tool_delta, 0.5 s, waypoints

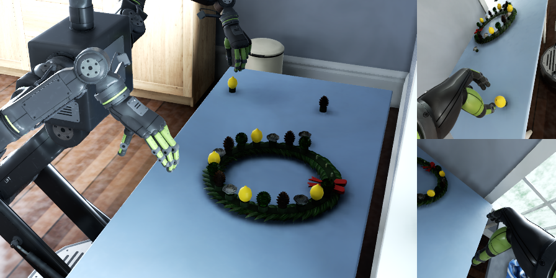R -115 698 1139, 0 100 0, 95 0 -31, 96, tips 15 -12 123, 21 106 124, 4 106 125, -13 107 122, -28 104 102. L 104 890 2067, 1 100 -3, -46 3 89, 42, tips 15 -18 124, 24 -75 125, 7 -75 125, -10 -40 66, -22 -39 59. Base. Camera 1775, 1 50 87, 100 -2 0

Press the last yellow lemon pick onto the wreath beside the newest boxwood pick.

R500500500 L500508514499500498501t500500500i500500500m500500500r500500500l500500500 B500500500
